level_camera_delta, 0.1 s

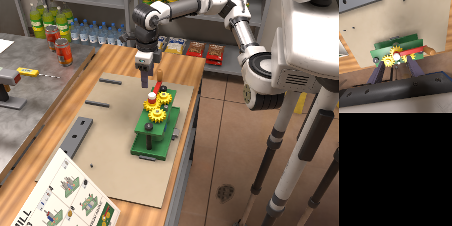R -56 674 893, 0 100 -1, 22 1 97, 60. Base. Camera 938, 2 68 73, 100 -3 0

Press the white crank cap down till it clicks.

R482460505500500500500
